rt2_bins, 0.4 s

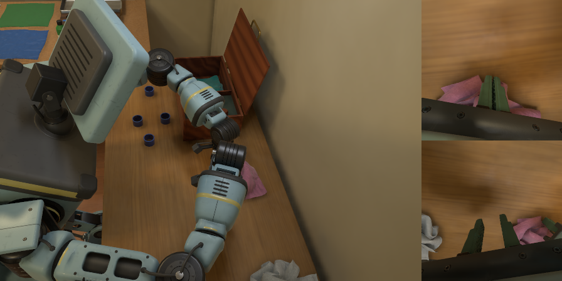R 543 -118 119, 0 0 -100, -33 94 0, 30. L 580 58 14, -1 0 -100, 34 94 -1, 3. Base. Camera 353 -606 959, 18 64 -74, 98 -19 7

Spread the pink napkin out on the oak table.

0 128 126 128 128 128 121 186 128 128 133 128 128 128 251 128 128 128
